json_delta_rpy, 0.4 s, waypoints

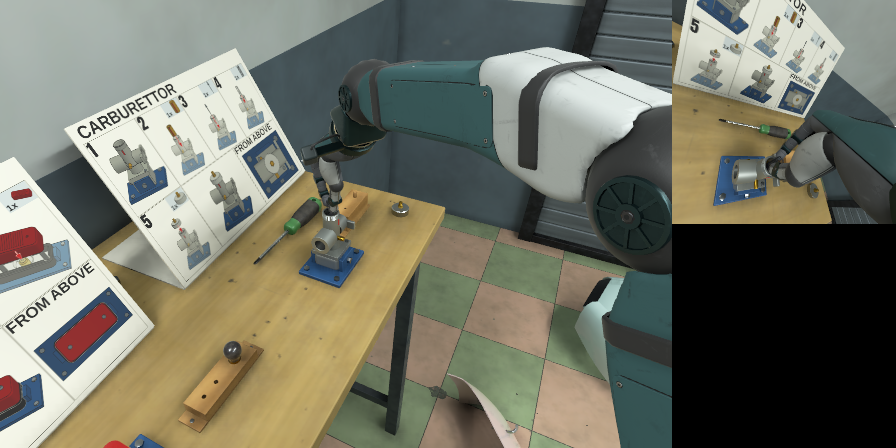R 646 130 131, -5 -2 -100, 98 21 -6, 1, tips 15 34 124, 16 56 125, 7 43 70. Base. Camera 50 264 549, 77 -19 -60, -24 -97 -1

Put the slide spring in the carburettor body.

{"arm": {"position": {"x": -3.8, "y": -1.2, "z": -0.4}, "rotation": {"roll": 1.0, "pitch": -5.4, "yaw": 0.0}, "grip": 0.00, "thumb": {"thumb_x": 0.1, "thumb_y": 1.8, "thumb_z": 0.2}, "index": {"index_x": -0.1, "index_y": -1.9, "index_z": -0.6}, "middle": {"middle_x": -0.1, "middle_y": -0.1, "middle_z": -0.2}}}
